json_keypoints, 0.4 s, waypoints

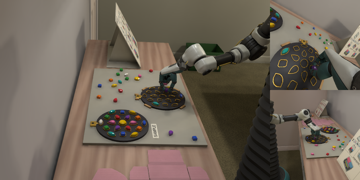R 365 -455 846, 0 0 -100, 55 -84 -1, 5, tips 15 32 124, 16 60 125, 6 44 69, -10 41 61, -22 40 55. Base. Camera 1140 510 1510, -46 -74 -49, -86 50 6
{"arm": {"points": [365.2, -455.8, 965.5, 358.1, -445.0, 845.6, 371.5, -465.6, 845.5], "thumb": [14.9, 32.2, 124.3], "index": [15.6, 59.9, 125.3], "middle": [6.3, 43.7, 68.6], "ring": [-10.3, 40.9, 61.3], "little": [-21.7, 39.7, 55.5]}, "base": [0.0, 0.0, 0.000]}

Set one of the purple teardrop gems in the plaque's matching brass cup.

{"arm": {"points": [366.0, -454.3, 962.7, 360.1, -445.8, 842.7, 370.7, -462.8, 842.6], "thumb": [15.6, 37.0, 123.3], "index": [16.6, 54.8, 123.9], "middle": [6.2, 43.5, 68.7], "ring": [-10.5, 41.1, 61.1], "little": [-20.8, 39.5, 56.2]}, "base": [0.1, 0.1, 0.000]}
